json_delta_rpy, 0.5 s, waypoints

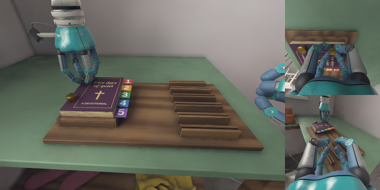R 363 -125 129, 43 89 -14, 68 -42 -59, 20, tips 0 -17 123, 17 0 123, 0 16 123, -17 0 123. L 457 235 67, 1 0 -100, 57 82 1, 15, tips 0 13 122, 13 0 122, 0 -15 122, -15 0 122. Base. Head 12 34. Camera 164 18 231, 82 17 -55, 20 -98 0

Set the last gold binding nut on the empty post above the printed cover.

{"right": {"position": {"x": -0.3, "y": 0.0, "z": 0.2}, "thumb": {"thumb_x": 0.0, "thumb_y": -0.8, "thumb_z": -0.5}, "index": {"index_x": -0.3, "index_y": 0.0, "index_z": -0.1}, "middle": {"middle_x": 0.0, "middle_y": 0.1, "middle_z": 0.0}, "ring": {"ring_x": -0.4, "ring_y": 0.0, "ring_z": 0.3}}, "left": {"position": {"x": -0.3, "y": -0.6, "z": -1.8}, "rotation": {"roll": 0.1, "pitch": 0.3, "yaw": -66.9}, "grip": 0.01, "thumb": {"thumb_x": 0.0, "thumb_y": -21.8, "thumb_z": -14.8}, "index": {"index_x": -29.9, "index_y": 1.0, "index_z": -22.9}, "middle": {"middle_x": -1.0, "middle_y": 30.0, "middle_z": -21.9}, "ring": {"ring_x": 29.9, "ring_y": 1.0, "ring_z": -21.8}}, "head": {"pan": -0.2, "tilt": -0.2}}
